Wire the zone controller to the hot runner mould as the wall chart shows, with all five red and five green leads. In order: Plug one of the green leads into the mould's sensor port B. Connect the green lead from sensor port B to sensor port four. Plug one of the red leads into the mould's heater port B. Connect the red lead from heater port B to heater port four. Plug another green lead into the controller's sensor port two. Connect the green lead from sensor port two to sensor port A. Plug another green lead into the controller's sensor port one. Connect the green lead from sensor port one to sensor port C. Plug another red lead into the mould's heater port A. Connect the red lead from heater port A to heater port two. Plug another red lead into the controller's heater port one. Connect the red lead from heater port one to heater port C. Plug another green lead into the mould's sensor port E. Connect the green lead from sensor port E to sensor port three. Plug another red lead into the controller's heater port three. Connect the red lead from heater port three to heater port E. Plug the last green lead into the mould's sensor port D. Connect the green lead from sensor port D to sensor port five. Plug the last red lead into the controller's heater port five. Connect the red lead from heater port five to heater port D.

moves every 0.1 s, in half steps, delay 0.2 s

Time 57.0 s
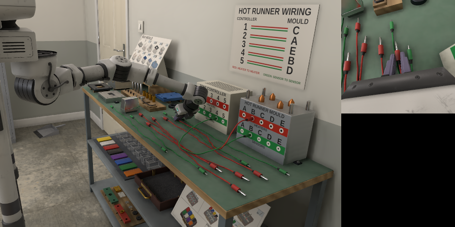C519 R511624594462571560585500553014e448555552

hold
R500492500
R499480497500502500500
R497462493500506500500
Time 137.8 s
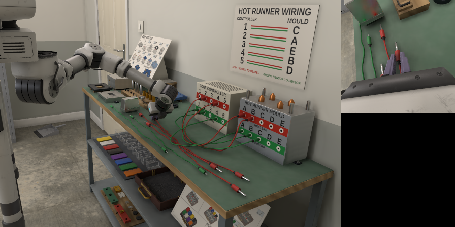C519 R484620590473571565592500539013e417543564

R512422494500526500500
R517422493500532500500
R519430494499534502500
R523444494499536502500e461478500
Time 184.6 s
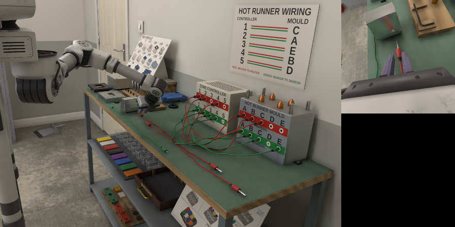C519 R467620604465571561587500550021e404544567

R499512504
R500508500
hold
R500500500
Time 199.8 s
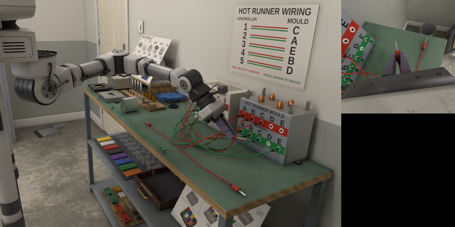C519 R556593474564571471458500409013e449547550

R541494511500460500500
R542496510500460500500
R540498508500458500500
R540498508501458498500
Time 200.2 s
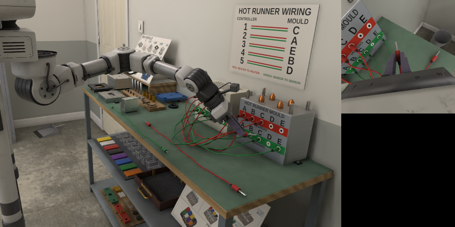C519 R565592477569571490486500401013e457544543

R539500510501458498500
R541502511500460500500
R541504511502460501500
R544506511502460501500
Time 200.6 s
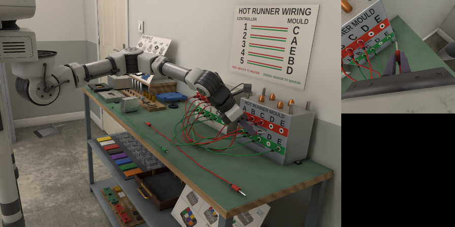C519 R573592478569571511516500401013e466544534

R545506512501460498500
R547506516500466500500
R546508517500472500500
R537506516500482500500
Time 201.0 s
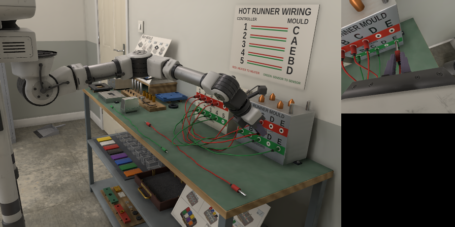C519 R583593481563572529542500409013e475546521

R527504514501490498500
R515502510
hold
hold
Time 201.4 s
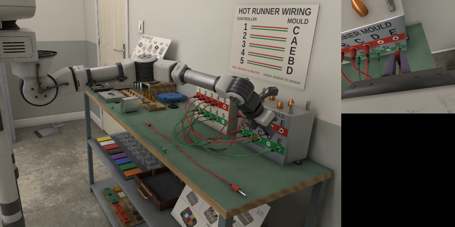C519 R589594484560572535550500414013e478547514

hold
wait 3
R504498501
R509498501
R510498502
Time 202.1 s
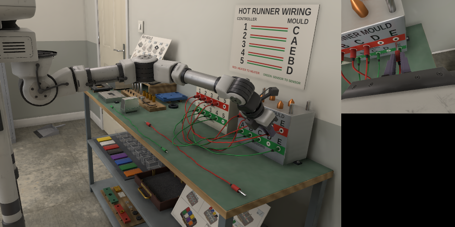C519 R589594484560572535550500413013e478547514

R511500505
R516500509
R518500510
R521500512
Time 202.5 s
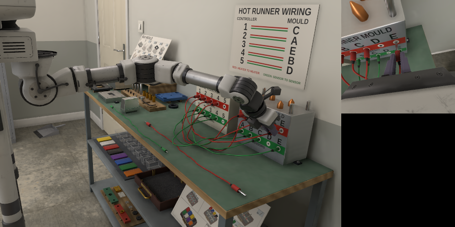C519 R592594485560572535550500413013e479548512

R523500513
R526500515500500500500
R524500514
R526502515
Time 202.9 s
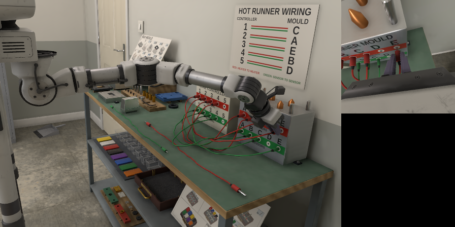C519 R595594487559573535550500414013e481549509

R523502513
hold
hold
R505500503
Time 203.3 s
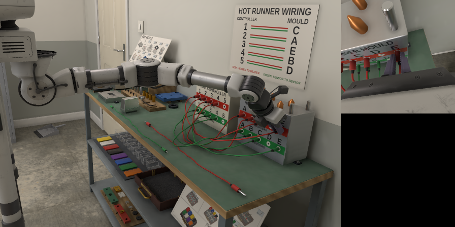C519 R597594488559573535550501414013e481550507

R497502501
R496500499
hold
hold
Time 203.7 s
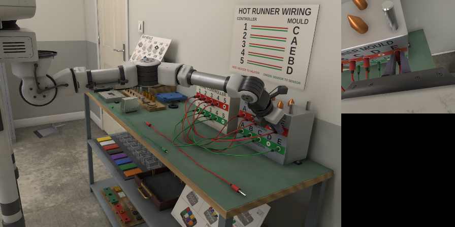C519 R597594488560572535550500413013e481549509

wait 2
R496500499500500500510
R496500499500500500506
hold
R497500498499498502500
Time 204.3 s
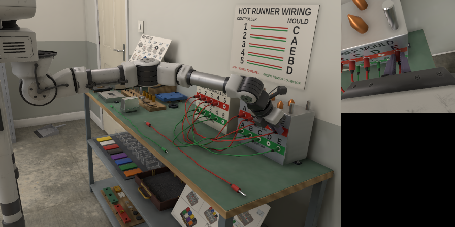C519 R597594488561571535550500413013e481549509

hold
hold
hold
hold
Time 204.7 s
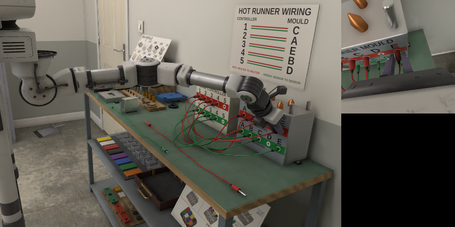C519 R597594488560572535550500414019e481549509

R496488499
R488476496500502500500
R472464495500510500500
R453458494500518500500
R434462500500526500500
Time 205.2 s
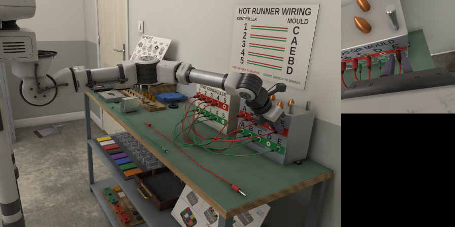C519 R594590487561572533548500412019e479547512

R422470507500532500500
R418480516499536502500
R419486522499538502500
R420492527499538502500
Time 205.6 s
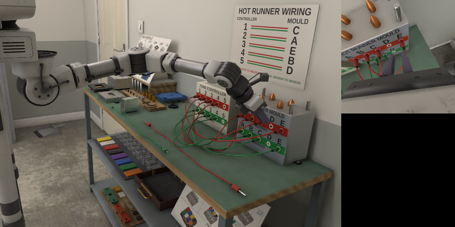C519 R579583489567571520528500404019e467541532

R421496530499540502500
R418500533499540502500
R417500532499538502500
R416502534499538502500e401508563
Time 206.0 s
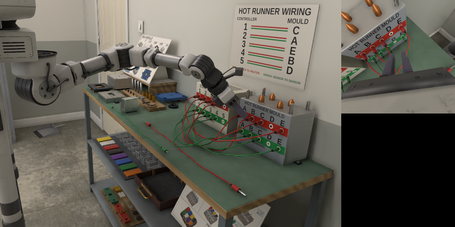C519 R562582495570571501501500400019e449541549

R416502534500538500500
R413506535500538500500
R412506532499540502500
R411506531499540502500
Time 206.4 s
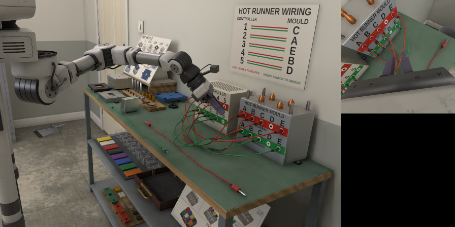C519 R545582502568571483475501403019e428544561

R408508531497538501500
R406510530497538501500
R405514529497538501500
R406518527499538502500
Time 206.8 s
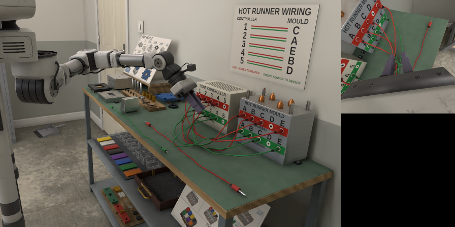C519 R526583509561571465450501413019e408553567

R407524526499538502500
R408534524499540502500
R410546521497538501500
R419564515497536501500
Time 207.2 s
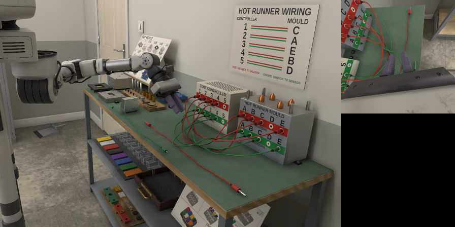C519 R507588514550571450429500430019e392565568

R434578508499532502500
R456582501499524502500
R476576496500516500500
R492560494
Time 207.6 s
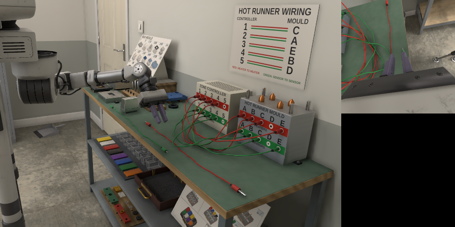C519 R493603516538571440416500446019e383577565

R498540496502504501500
R499520497
hold
hold
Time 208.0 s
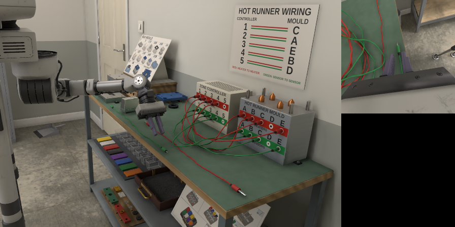C519 R492612515535571439413500450019e382582564

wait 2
R505508493
R509516487
R516526477
R520530470
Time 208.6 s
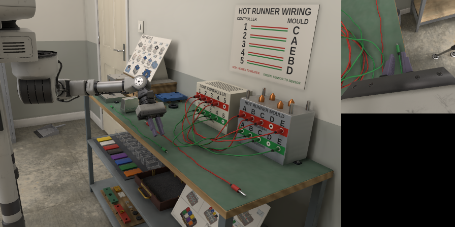C519 R493613514535571439413500450019e383583564

R519534469
R514532476
R510526485
R506518492
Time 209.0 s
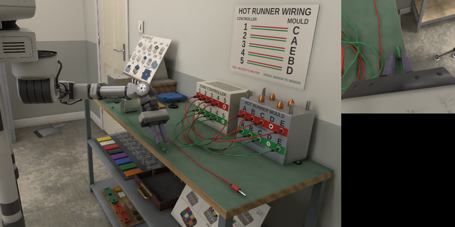C519 R496619509535571439413500450019e387586563

R502512497
R501508498e501512496
R500504500
hold
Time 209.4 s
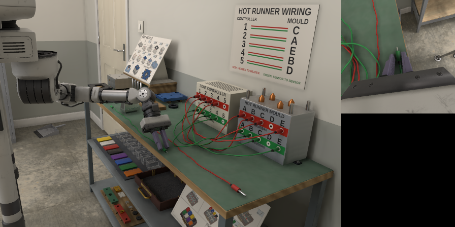C519 R497623507535571439413500450019e388587563

hold
R500500500500500500481
hold
hold
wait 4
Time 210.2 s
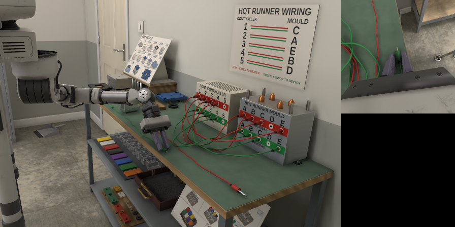C519 R497623507535571439413500450013e388588562

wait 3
R502492497
R506480492
R515468479500498500500
R524460465
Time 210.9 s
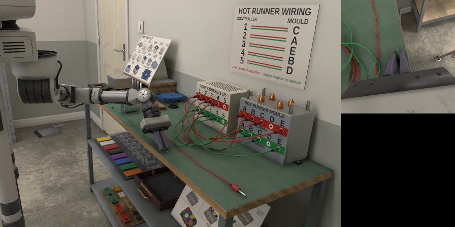C519 R498622507535571439413500450010e389587563

R535452449500496500500
R546450434500494500500
R556452422501490498500
R561456416501488498500
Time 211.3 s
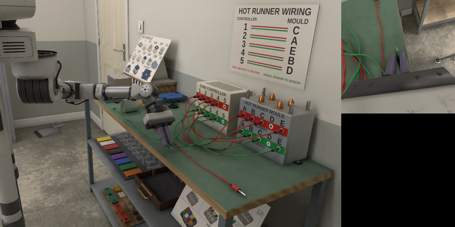C519 R503613499536571440415500448010e399581565

R563458412498486499500
R565462413498482499500
R570464420499478497500
R574464425501472498500
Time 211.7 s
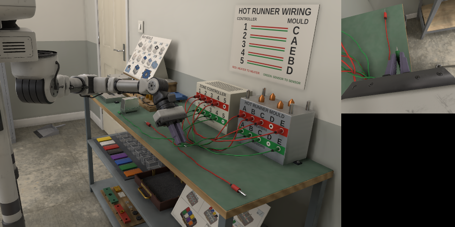C519 R516604481541571443419500441010e419573564

R575468438500466500500
R575470455500462500500
R570472476501460498500
R565476494501460498500
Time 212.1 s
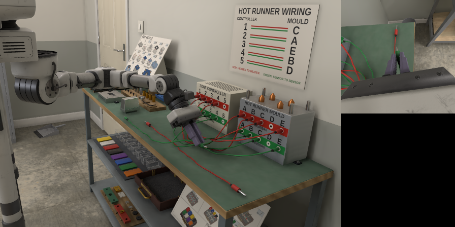C519 R530598466552571453433499426010e439564557

R560480508501460498500
R557484515501460498500
R555488523501458498500
R552492526500458500500
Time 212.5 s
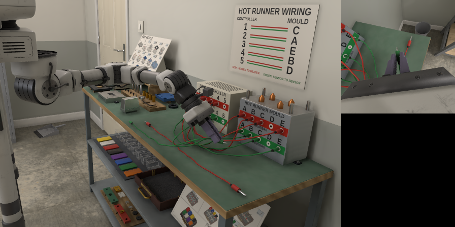C519 R544593465563571469456500410010e449559551

R552496531500460500500
R550498533500460500500
R550502537501460498500
R550506540501460498500
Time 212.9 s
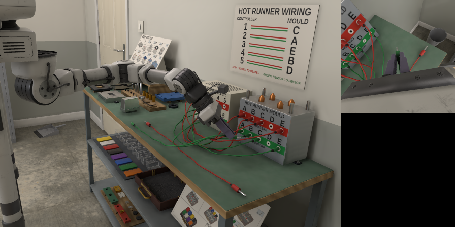C519 R555591470569572488484500401010e457557545

R551512543502460501500
R551516543502460501500
R551522545501460498500
R553530546501462498500
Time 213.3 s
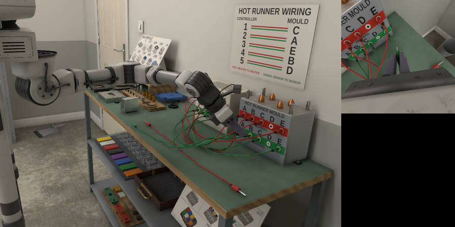C519 R565593478569572509513500401010e464557538

R558540550500464500500
R560550551500466500500
R552558544500474500500
R545556534501484498500
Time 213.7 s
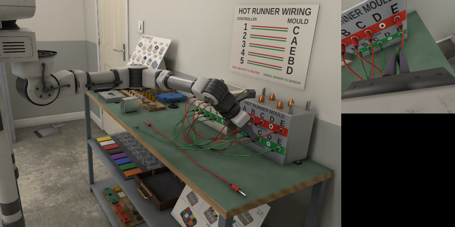C519 R577600488564572527539500408010e471560529

R530546523501492498500
R519534515
R509520508
R505510503
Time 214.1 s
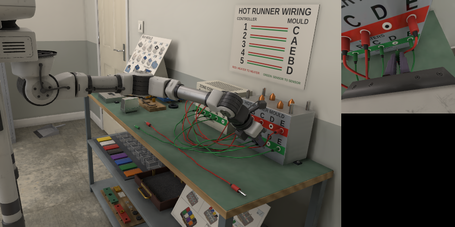C519 R585610494561572534549500413010e474565524

hold
hold
hold
hold
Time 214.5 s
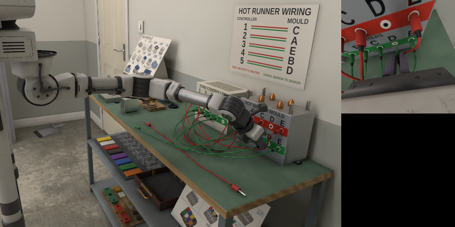C519 R586611495561571534549500413010e474565523

hold
R504504508501496503500
R508504513501494503500
R513502514
R512502511500498500500
R513502509
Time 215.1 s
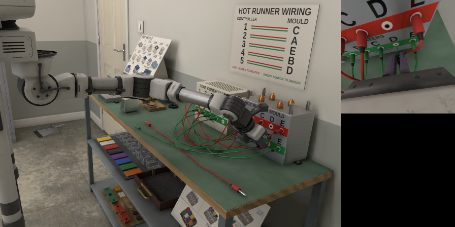C519 R587611496560572536551500414010e475565522

R515504510
R516506511
R518506513
R518506513
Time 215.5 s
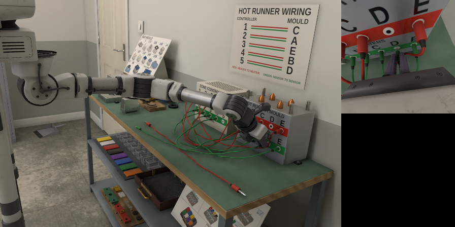C519 R590611498560572536551500414010e476565520

R519506515
R517506514
hold
R504506505
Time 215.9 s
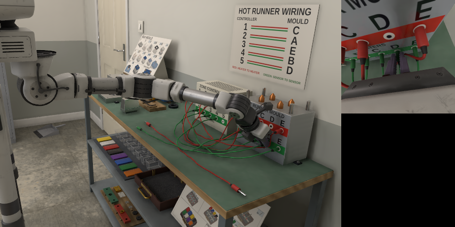C519 R592611498559572535552500414010e476565519

R499506502
R497506501
hold
hold
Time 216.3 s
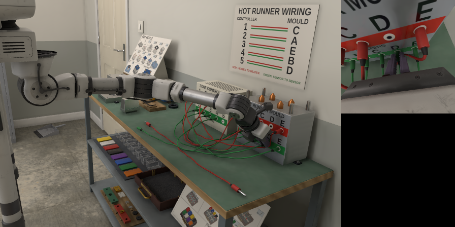C519 R591611498560571536551499414010e476565520

hold
hold
R497504501501500503510
R497504501501500503509
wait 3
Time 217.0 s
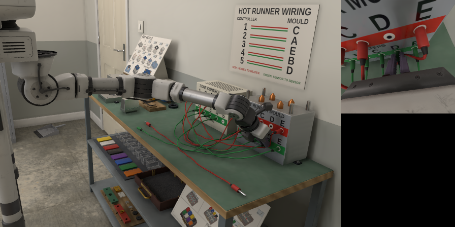C519 R591611498560572536551500414019e476565520

R501506503
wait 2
R496494499
R490480498499498502500
R477460494500494500500
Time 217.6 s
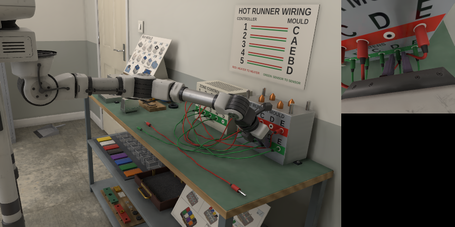C519 R591611498560572536551500414019e476565520

R462442491500490500500
R442430489500484500500
R426426495500476500500
R413434503500470500500
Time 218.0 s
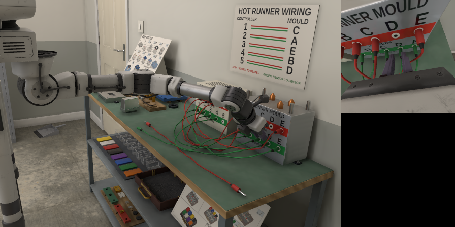C519 R583600497557572540557500418019e474560524

R409444512502466501500
R408456524502464501500
R411468531500462500500e480464525
R411478538500460500500e476440525
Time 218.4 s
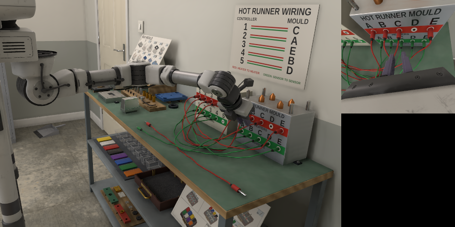C519 R565588499547571552574500433019e470553530

R411484541500460500500e470420523
R409490544499462502500e465414519
R409494547499462502500e463424518
R409498547502460501500e463434515
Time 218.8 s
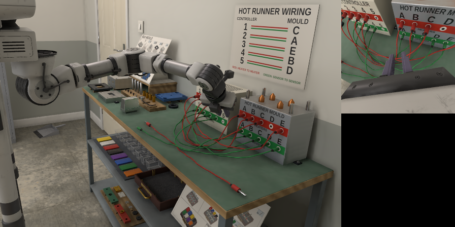C519 R547585507532571562589499455019e464539535

R409502547502460501500e465456519
R408504546499460502500e463474525
R405506546499462502500e459468525
R405506546499462502500e457468524
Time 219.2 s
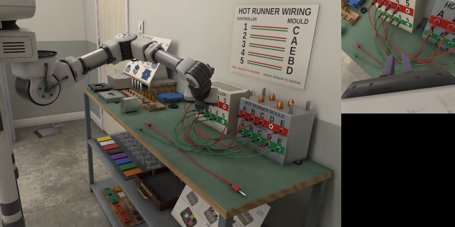C519 R528585517514571569598499481019e456530539

R403508545500462500500
R403512545500462500500
R403516545501462503500e451484529
R404522548501462503500e448472522
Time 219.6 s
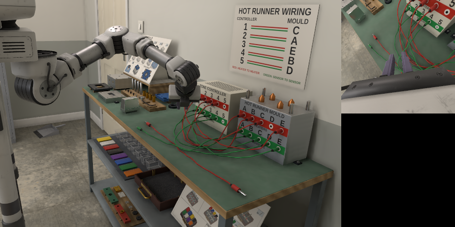C519 R509587526496571570600499507019e447525545

R405528549500462500500
R407538550500464500500
R413548552499468502500
R423560551499470502500
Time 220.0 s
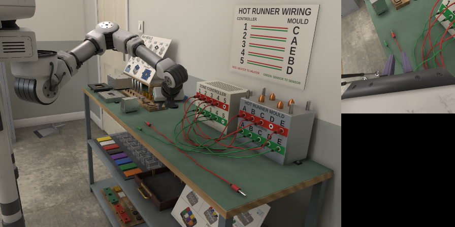C519 R489592536477571567594499533019e436523551

R436568550500474500500
R453570543500482500500
R471564536500488500500
R484550523
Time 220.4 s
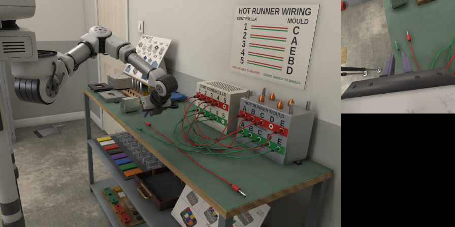C519 R476606547465571562587500549019e427529557

R491536516
R497518508500500500500
hold
R500500500
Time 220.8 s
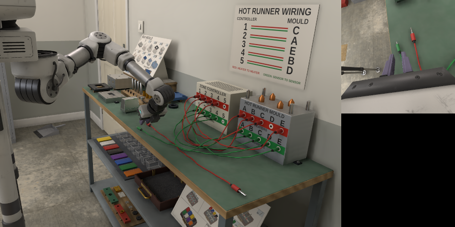C519 R474614550464571561586500552019e426533559

R500500500
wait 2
R495506507
R491512516
R483522527500498500500
R480528532
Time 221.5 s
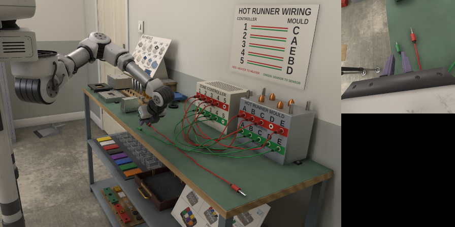C519 R473615552464571561586500552019e425533560

R480532532
R483530527
R487524518
R493518510
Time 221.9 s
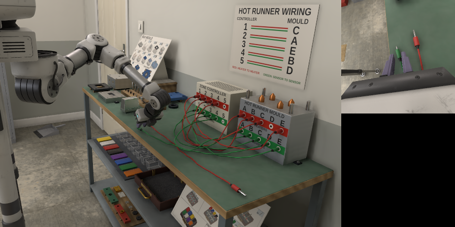C519 R469621558463571560585500553019e422536562

R498512503
R499508502
hold
hold
